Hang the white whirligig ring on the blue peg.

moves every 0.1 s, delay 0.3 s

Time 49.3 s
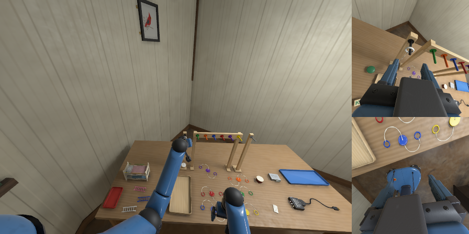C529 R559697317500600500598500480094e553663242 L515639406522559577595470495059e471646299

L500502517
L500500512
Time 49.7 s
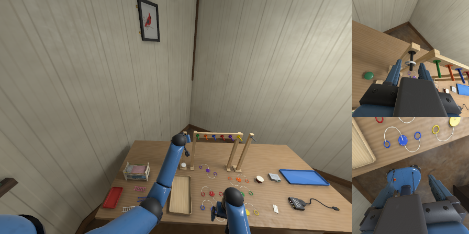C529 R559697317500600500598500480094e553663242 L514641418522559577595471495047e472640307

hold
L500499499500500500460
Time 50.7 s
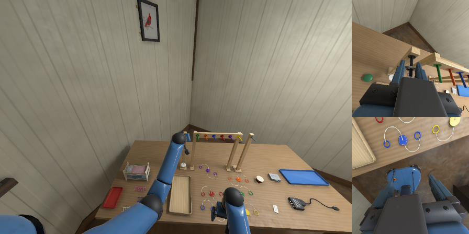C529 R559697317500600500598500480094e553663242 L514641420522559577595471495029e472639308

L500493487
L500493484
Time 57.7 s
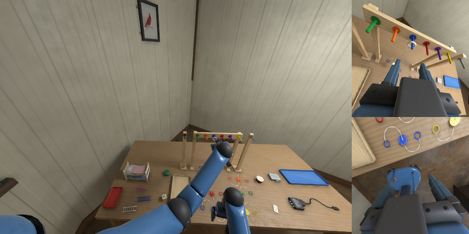C529 R559697318500600500598500480094e553663242 L567638395522559577595470495051e498631299

hold
hold
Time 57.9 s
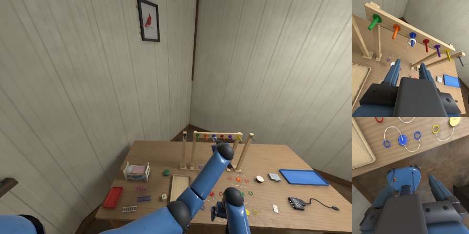C529 R559697317500600500598500480094e553663242 L567638393522559577595470495051e498631298

hold
hold
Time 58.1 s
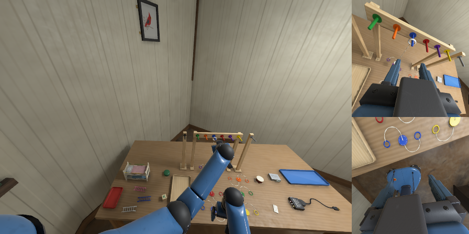C529 R559697317500600500598500480094e553663242 L567638393522560577595471495051e498631298

hold
hold
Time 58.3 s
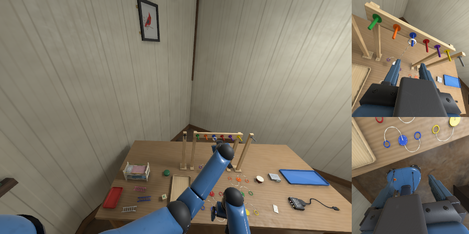C529 R559697317500600500598500480094e553663242 L567638393522560577595471495051e498631298

hold
hold
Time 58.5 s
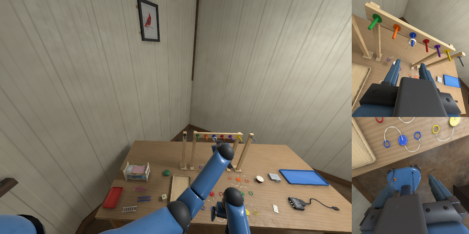C529 R559697317500600500598500480094e553663242 L567638393522560577595471495051e498631298

hold
hold
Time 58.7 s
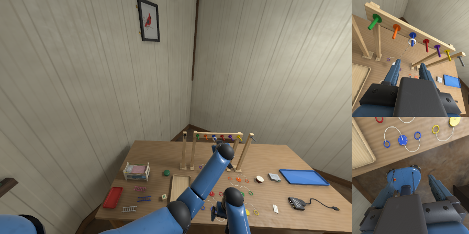C529 R559697317500600500598500480094e553663242 L567638393522560577595471495051e498631298

hold
hold
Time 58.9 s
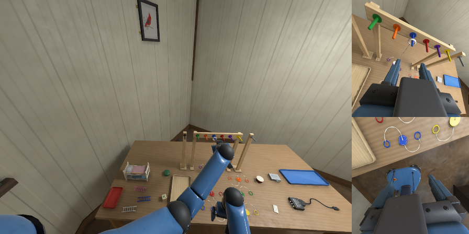C529 R559697317500600500598500480094e553663242 L567638393522560577595471495051e498631298

hold
hold
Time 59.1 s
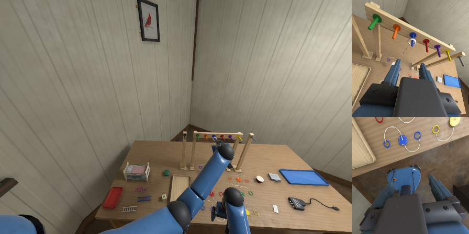C529 R559697317500600500598500480094e553663242 L567638393522560577595471495051e498631298

hold
hold
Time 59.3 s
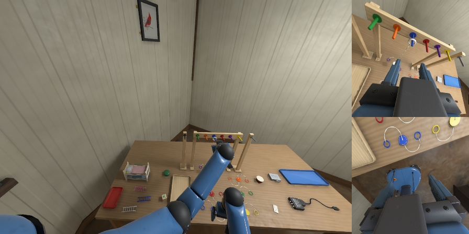C529 R559697317500600500598500480094e553663242 L567638393522560577595471495051e498631298

hold
hold
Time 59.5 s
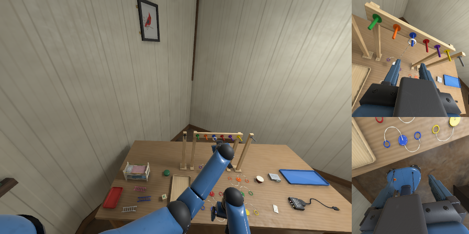C529 R559697317500600500598500480094e553663242 L567638393522560577595471495051e498631298

hold
hold
